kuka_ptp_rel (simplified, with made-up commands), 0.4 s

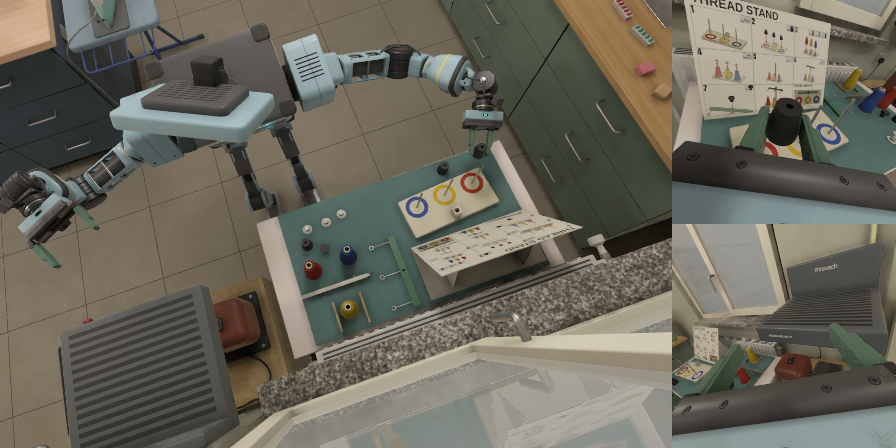R joints 41 65 54 121 -78 70 0, 418 -440 1218, 88 47 -7, 47 -88 -2, 110. L joints 8 64 49 76 -54 67 -66, 458 662 948, 86 -43 -28, -45 -89 0, 38. Torso joints 335. Base. Camera 858 123 2037, -30 3 -95, 35 94 -7

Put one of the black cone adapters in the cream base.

R: PTP_REL {A1 0.00, A2 0.04, A3 -0.07, A4 0.01, A5 -0.02, A6 -0.06, A7 0.02}
L: PTP_REL {A1 3.65, A2 3.02, A3 -4.94, A4 -4.87, A5 2.69, A6 0.26, A7 -2.50}
L: GRIP(0.4)
